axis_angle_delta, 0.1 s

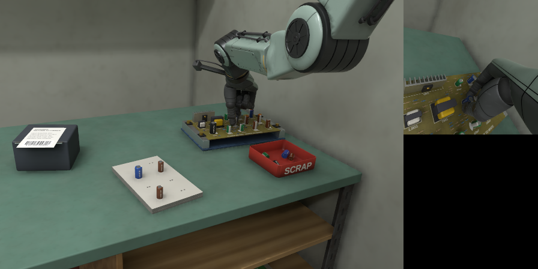R 726 -109 834, 3 -3 -100, 68 -73 4, 2, tips 20 41 148, 21 70 150, 8 54 76, -13 52 67. Camera -141 365 1177, 85 -36 -38, -37 -93 5

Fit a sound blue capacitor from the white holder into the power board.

position: -0.1 0.0 -0.2; rotation: -0.08 0.98 -0.18 0.1; gripper: 0.0; thumb: 0.1 0.6 -0.2; index: 0.1 -0.6 -0.2; middle: 0.0 0.0 0.1; ring: 0.0 0.0 0.0
